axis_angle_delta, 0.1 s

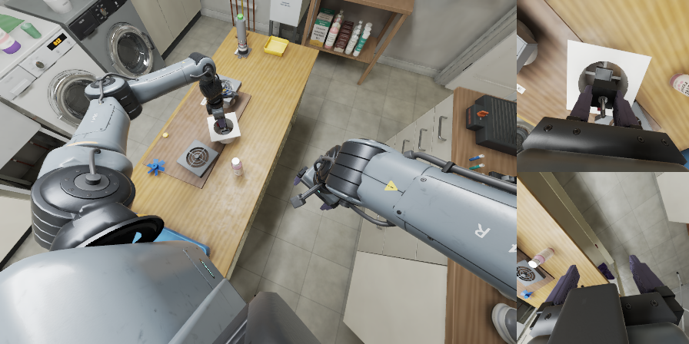R 392 11 350, 0 0 -100, 0 -100 0, 94. L 436 543 137, 0 0 -100, -50 -87 0, 38. Base. Camera 198 39 855, 24 24 -94, 72 -70 0

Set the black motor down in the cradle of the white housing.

right position: 0.0 0.0 0.0
left position: 0.0 0.0 -1.9; gripper: 2.8
base: 0.0 0.0 0.0
